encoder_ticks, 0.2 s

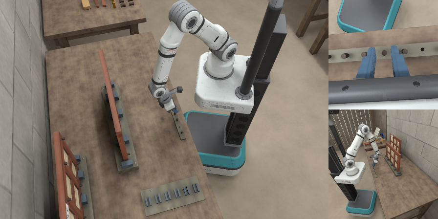R joints -44 36 128 12 40 8, 265 240 74, -38 -18 -91, -42 91 0, 24. Torso joints 551. Base. Camera 177 1111 1334, 9 -56 -82, -99 -16 0
1547,2460,3505,2189,2506,2139,24,551,0,0,2048

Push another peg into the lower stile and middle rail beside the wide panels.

1548,2480,3500,2192,2492,2133,24,551,0,0,2048
